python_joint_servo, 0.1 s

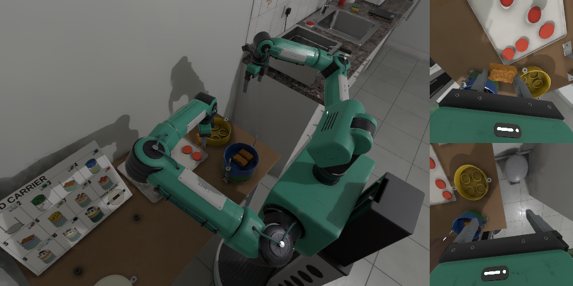R joints 114 61 -92 107 -73 104 -132, 525 -339 310, 0 0 -100, 0 -100 0, 110. L joints 113 16 -108 99 -70 76 -52, 540 -9 186, 1 0 -100, 78 -63 1, 57. Torso joints 576. Base. Camera 93 538 1034, 36 -52 -78, -76 -65 8
right.servo_j([1.984, 1.061, -1.598, 1.859, -1.280, 1.822, -2.309])
right.gripper.move(0.110)
left.servo_j([1.967, 0.272, -1.893, 1.719, -1.226, 1.318, -0.910])
left.gripper.move(0.057)
torso.move(0.576)
base.move(0.000, 0.000, 0.000)

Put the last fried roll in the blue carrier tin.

left.servo_j([2.036, 0.249, -1.865, 1.831, -1.169, 1.309, -0.583])
left.gripper.move(0.056)
